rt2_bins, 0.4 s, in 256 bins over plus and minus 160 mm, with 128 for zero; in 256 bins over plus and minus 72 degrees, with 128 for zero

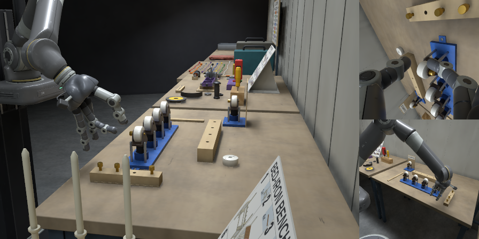R 646 -336 153, 68 19 -70, -73 19 -66, 28, tips 0 -27 176, 30 123 159, 0 24 178, -30 125 157. Base. Camera 1143 -1265 443, -30 92 -26, 95 31 -1

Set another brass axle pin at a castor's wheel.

0 133 114 132 80 124 171 209 128 128 128 128 128 128 128 128 128 128 128 128 128 128 128
